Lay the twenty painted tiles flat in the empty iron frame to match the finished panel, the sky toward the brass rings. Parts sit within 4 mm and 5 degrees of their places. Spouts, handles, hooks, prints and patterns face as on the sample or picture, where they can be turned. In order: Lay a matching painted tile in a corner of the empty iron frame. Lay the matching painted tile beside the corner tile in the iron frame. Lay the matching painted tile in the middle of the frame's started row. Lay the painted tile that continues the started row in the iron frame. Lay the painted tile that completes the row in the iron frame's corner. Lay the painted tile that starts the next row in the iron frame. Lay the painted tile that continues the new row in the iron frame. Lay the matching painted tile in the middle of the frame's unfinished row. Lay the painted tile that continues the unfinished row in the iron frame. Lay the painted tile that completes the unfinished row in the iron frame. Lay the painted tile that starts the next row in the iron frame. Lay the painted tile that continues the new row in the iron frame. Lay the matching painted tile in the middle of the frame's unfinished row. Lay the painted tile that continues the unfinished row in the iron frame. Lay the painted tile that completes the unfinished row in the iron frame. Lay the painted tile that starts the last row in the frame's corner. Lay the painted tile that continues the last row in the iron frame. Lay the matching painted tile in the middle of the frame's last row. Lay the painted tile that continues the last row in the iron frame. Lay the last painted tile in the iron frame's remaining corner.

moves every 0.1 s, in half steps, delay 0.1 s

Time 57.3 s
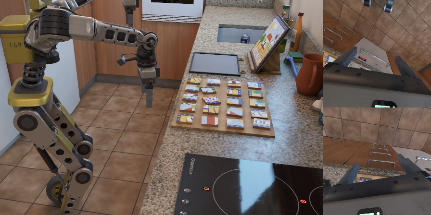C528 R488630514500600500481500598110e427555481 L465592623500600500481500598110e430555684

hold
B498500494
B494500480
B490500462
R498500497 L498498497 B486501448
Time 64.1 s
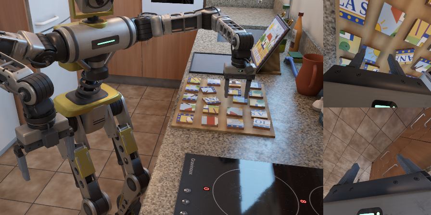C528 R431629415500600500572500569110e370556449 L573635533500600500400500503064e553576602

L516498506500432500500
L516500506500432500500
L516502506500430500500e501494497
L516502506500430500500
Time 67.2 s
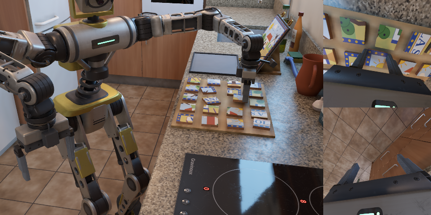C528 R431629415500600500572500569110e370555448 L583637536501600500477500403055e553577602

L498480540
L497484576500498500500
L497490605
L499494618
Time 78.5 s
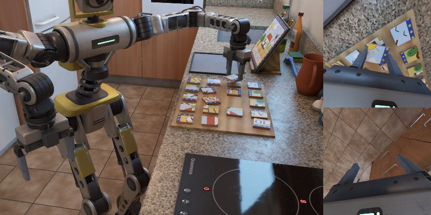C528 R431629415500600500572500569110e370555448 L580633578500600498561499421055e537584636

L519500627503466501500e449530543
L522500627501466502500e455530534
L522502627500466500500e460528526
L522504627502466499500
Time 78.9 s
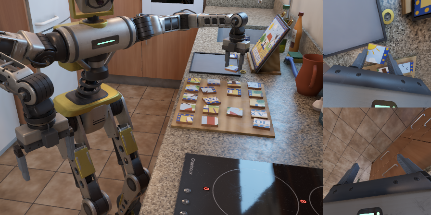C528 R431630415500600500572500569110e370556449 L584633606500600499580499440055e525590647

L521510625502466499500
L523512626502466499500
L523510626502468499500
L521510615502470499500e503500498
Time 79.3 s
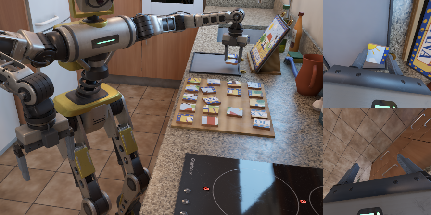C528 R431630415500600500572500569110e370555448 L589635634501600499593499463055e520593650

L518510596502474499500e510500493
L515508567502482499500
L510504537502490499500
L507502514
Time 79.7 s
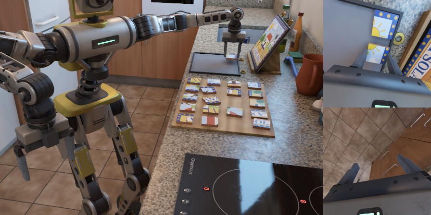C528 R431629415500600500572500569110e370555449 L593637656501600499598499482055e521592649

hold
hold
hold
L500498500
hold
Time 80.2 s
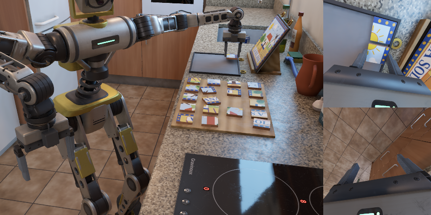C528 R431629415500600500572500569110e370555449 L593637658501600499599499484055e522592649

hold
hold
L501506502
L502512503502498499500
L501516502
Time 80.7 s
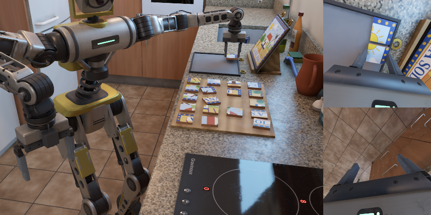C528 R431629415500600500572500569110e370555449 L594638658501600500599499484055e522592649

L500516500
L501512502
L501508502
hold
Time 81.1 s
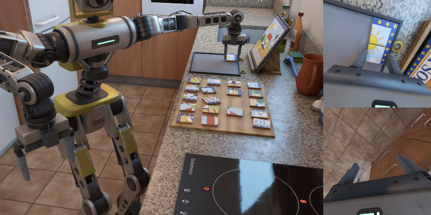C528 R431629415500600500572500569110e370555449 L594641659501600500599499484055e522592649

L501500502
hold
hold
hold
L500500500500500500512
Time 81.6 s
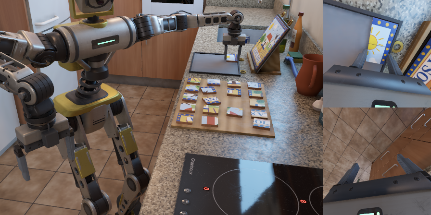C528 R431629415500600500572500569110e370555449 L594642659502600500599499484055e522592649

hold
hold
hold
L500490500
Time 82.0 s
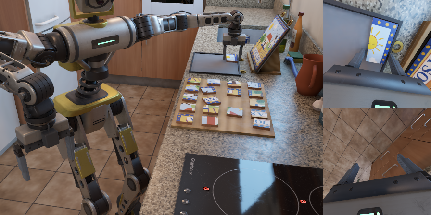C528 R431629415500600500572500569110e370555449 L594642659502600500599499484067e522592649

L499472498
L494464487500508500500
L485468467500520500500
L475474440500534500500e479516512
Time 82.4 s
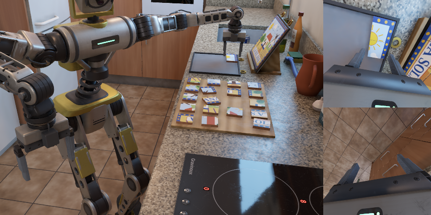C528 R431629415500600500572500569110e370555449 L593636657502600500598498480067e521591649

L462480410500550500500e472510516
L453488392498560501500e471498517
L448496386499564503500e474488515
L449500383499566503500e487484509
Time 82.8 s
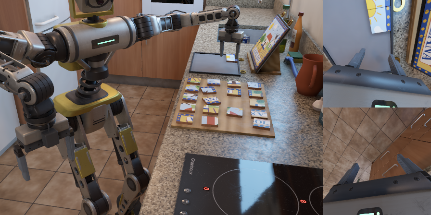C528 R431629415500600500572500569110e370555448 L584632637502600500583498444067e515593653

L448504381499566503500e497494502
L448506381498566501500e511496495
L451508382498566501500e523494487
L451510382499566503500e532494483
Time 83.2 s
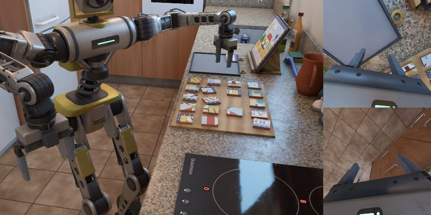C528 R431630415500600500572500569110e370555449 L573633611501600500545500411067e514591653

L451510382498566501500e541486478
L451514393501560502500e546488472
L459510409500550500500
L473508434498536501500
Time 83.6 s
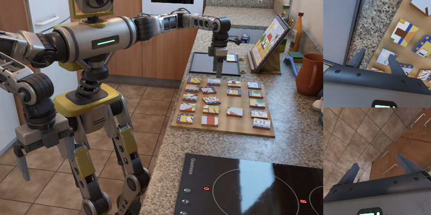C528 R431629415500600500572500569110e370555449 L562635587500600501500501400067e523588648

L486506464498520501500
L493504486498508501500
hold
hold
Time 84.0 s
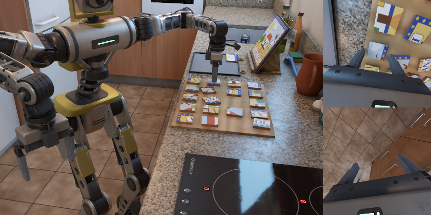C528 R431629415500600500572500569110e370555449 L559636580500600500486500401067e528587645

L502500499500500500500
hold
L500500500
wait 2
L500510500
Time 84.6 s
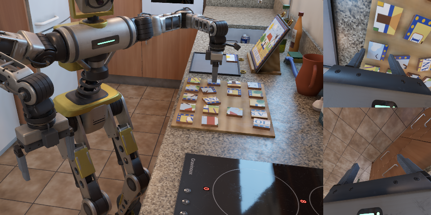C528 R431629415500600500572500569110e370555449 L559636579500600500486500401067e528587645

L501520502
L501520502
L500514500
L500508500
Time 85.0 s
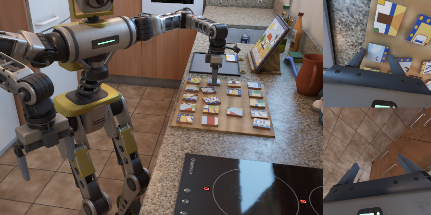C528 R431629415500600500572500569110e370555449 L559640580500600500486500401067e528587645

hold
hold
hold
L500500500500500500481
hold
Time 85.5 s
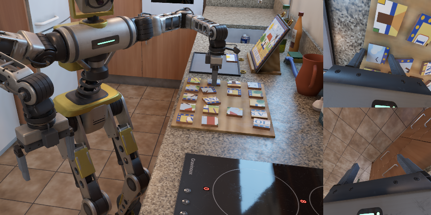C528 R431629415500600500572500569110e370555449 L559641580500600500486500401067e528587645

hold
hold
L500492500
L500478500500500500504
L502470503500496500500
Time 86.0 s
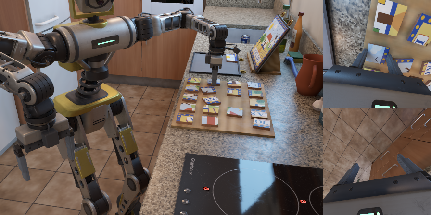C528 R431629415500600500572500569110e370555449 L559640580500600500486500401055e528587645

L505472511500492500500
L517478532498478501500
L530486559498460501500
L541490583500444500500e462518525
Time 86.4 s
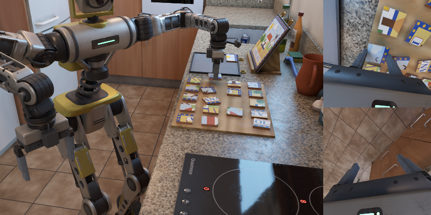C528 R431630415500600500572500569110e370555449 L561634583500600499495499400055e526587646

L546496594502434499500
L548500598500432500500
L550502601500432500500
L550504601502430499500e482508509
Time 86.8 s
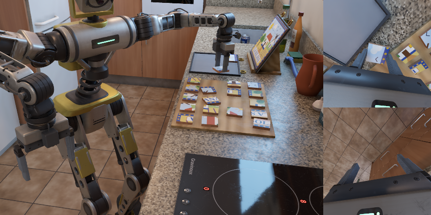C528 R431629415500600500572500569110e370555448 L571633603500600499541499409055e518590652

L550508601502430499500e489510505
L549510599502432499500
L549512599502432499500
L546512592502438499500
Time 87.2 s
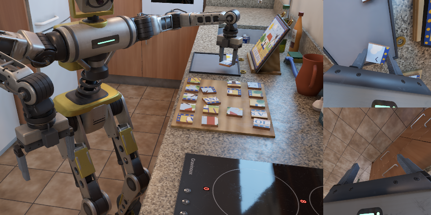C528 R431629415500600500572500569110e370555448 L582634625500600499582499443055e516591653

L541512576502448499500
L528508553502462499500e518502491
L517506529502478499500
L509502511
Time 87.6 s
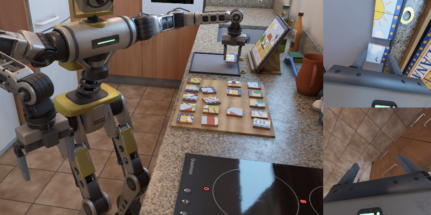C528 R431630415500600500572500569110e370555448 L590637643500600500598499480055e518590651

L504500502500498500500
hold
hold
hold
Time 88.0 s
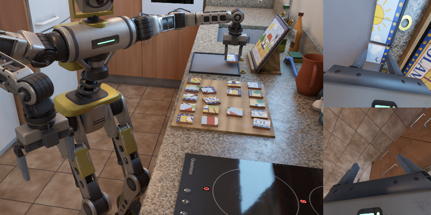C528 R431629415500600500572500569110e370555448 L591637644501600500599499484055e519590651

hold
L500506500501500497500
L502512499499500496500
L500516500
L500516500
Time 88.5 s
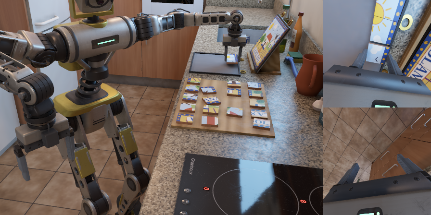C528 R431629415500600500572500569110e370555448 L591639644503600500599497484055e518590651

L501512502
L502508503
hold
hold
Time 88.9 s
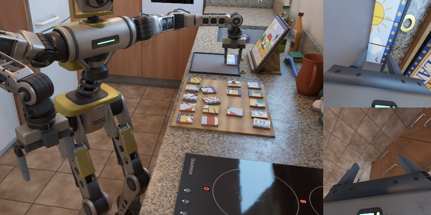C528 R431629415500600500572500569110e370555448 L592642644502600499599497484055e518590651

L500500500
hold
hold
L500500500500500500512
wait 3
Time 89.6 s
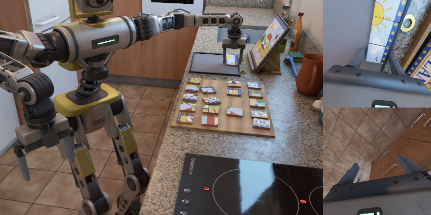C528 R431629415500600500572500569110e370555448 L592642644502600499599497484067e518590651

L500490500
L500472500
L496464486
L492466462
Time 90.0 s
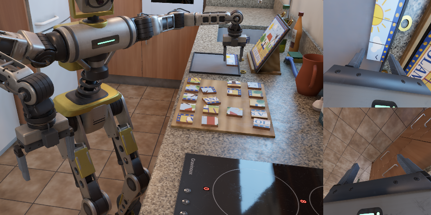C528 R431629415500600500572500569110e370555448 L591638644503600499599497484067e518590651

L489474433
L487482401e510502493
L487488379501500502500e523502485
L496496371
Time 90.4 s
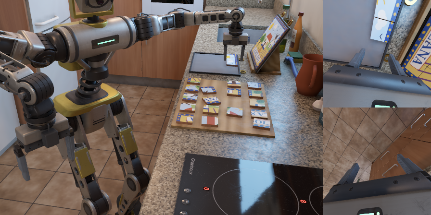C528 R431629415500600500572500569110e370555448 L589633627503600500599497484067e519589651

L508502370499500503500
L518508371
L526510373
L535510376498502501500
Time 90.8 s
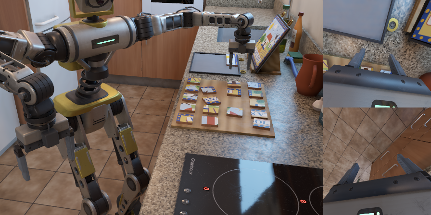C528 R431629415500600500572500569110e370555448 L591633598501600500599499484067e531586642

L542510389
L540510409498500501500
L532508436
L520506465500500500500
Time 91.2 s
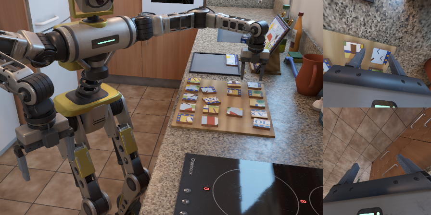C528 R431630415500600500572500569110e370555448 L599636575500600500599500483067e545581625

L508504487
hold
L500500500
hold
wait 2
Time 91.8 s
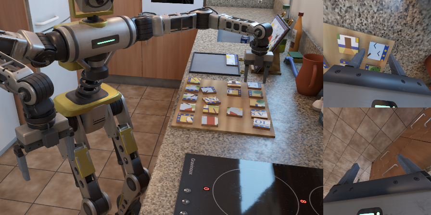C528 R431629415500600500572500569110e370555448 L601636572500600500599500483067e547581620

L502508499
L502518499500502500500
L500520500
L500514500
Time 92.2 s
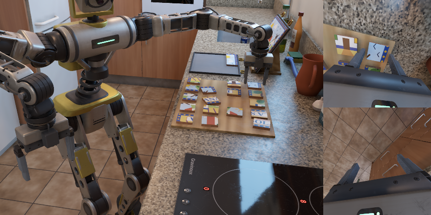C528 R431629415500600500572500569110e370555448 L601639572500600500598500483067e547581620

L500508500
hold
hold
hold
L501500502500500500481
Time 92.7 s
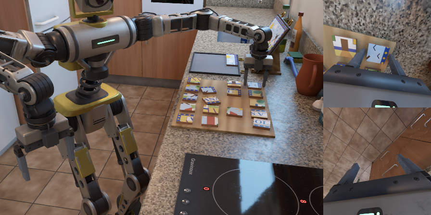C528 R431629415500600500572500569110e370555448 L601640572500600500598500483067e548582620

hold
L500500500
hold
L500492500
L500478500500500500504
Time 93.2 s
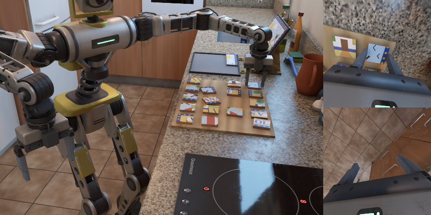C528 R431629415500600500572500569110e370555448 L601640572500600500598500483055e548582620

L498470504
L493474512
L485480532
L473484561
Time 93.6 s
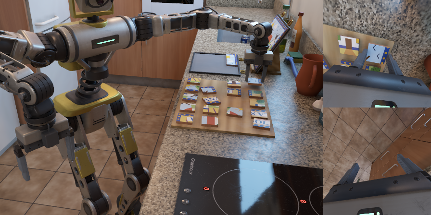C528 R431629415500600500572500569110e370555448 L601635573500600500598500483055e547581621

L466490587
L465498602
L468504607
L473506609500498500500e440524559
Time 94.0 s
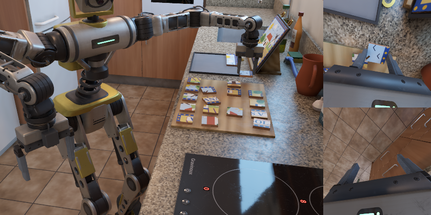C528 R431629415500600500572500569110e370555448 L594633591500600500598500483055e537583636

L479510610e444524549
L485512611e452520539
L491512602e459514529
L496512584e470512520
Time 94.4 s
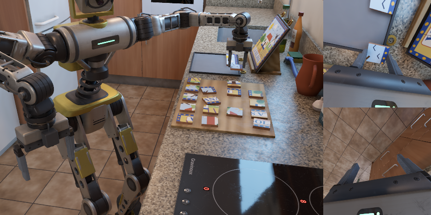C528 R431629415500600500572500569110e370555449 L589635615500600499599500483055e525588647

L499510560
L502506535
L500502514
hold
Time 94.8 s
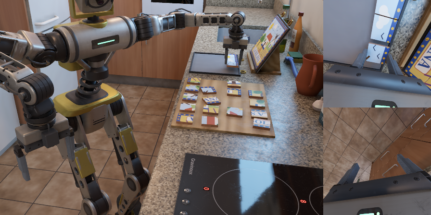C528 R431629415500600500572500569110e370555448 L589637629500600500599500484055e520590650

L500500500
hold
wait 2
L503506501
L504512502501498502500
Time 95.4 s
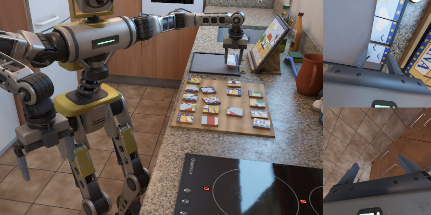C528 R431629415500600500572500569110e370555448 L589638630500600500599500484055e520590651

L501516502
L500516500
L501512502
L501506502
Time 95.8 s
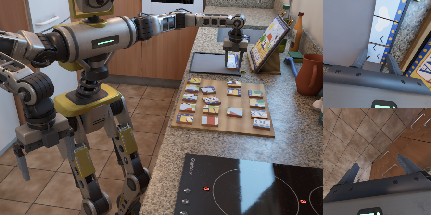C528 R431629415500600500572500569110e370555448 L589641630500600500599500484055e520589650

L502506503
hold
hold
hold
L502500499501500497512
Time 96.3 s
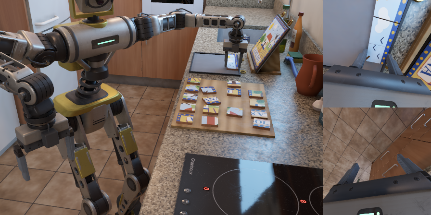C528 R431629415500600500572500569110e370555448 L589642631499600500599501484055e520589650

hold
L502500499500500500500
hold
L498490501
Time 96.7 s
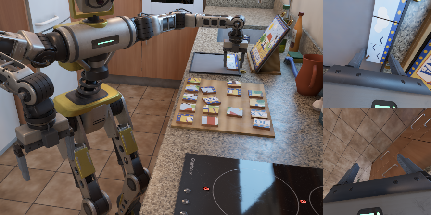C528 R431629415500600500572500569110e370555448 L590642630500600501599500484067e520589650

L498472501
L492464488500506500500
L485468469500516500500
L471474445500528500500
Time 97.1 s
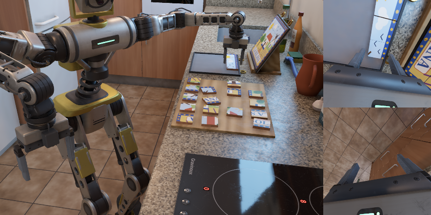C528 R431629415500600500572500569110e370555448 L588636629500600501598500480067e520589650

L456480419500542500500e498506501
L448488403500550500500e500506500
L444494398498554501500e505500497
L443498396498554501500e515496490
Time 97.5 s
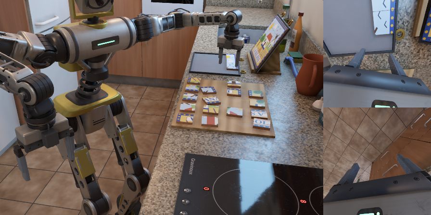C528 R431629415500600500572500569110e370556449 L578632610501600501586500450067e520590651

L442502394498554501500e525494483
L444506393498556501500e533490478
L442510394499556503500e542486470
L442510394500554500500
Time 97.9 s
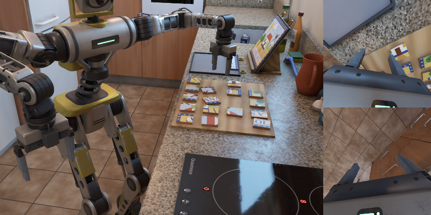C528 R431630415500600500572500569110e370555448 L566633587500600500558500419067e525588647

L443510396500554500500
L449512404498550501500
L457512421498542501500
L470508443498530501500
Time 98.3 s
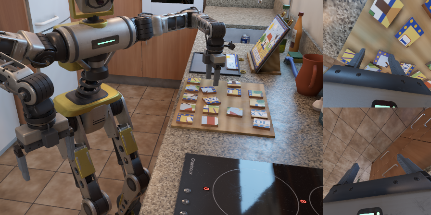C528 R431629415500600500572500569110e370555449 L554635565500600500522500402067e536584637

L483504468498516501500
L493502486498506501500
hold
L500500500500500500500
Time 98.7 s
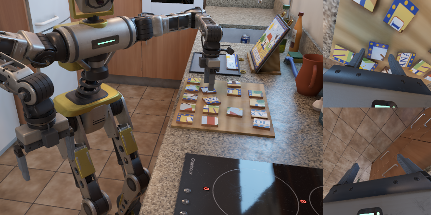C528 R431629415500600500572500569110e370555449 L550636559500600500511500401067e541583631

hold
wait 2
L501510502
L503520501
L503520501
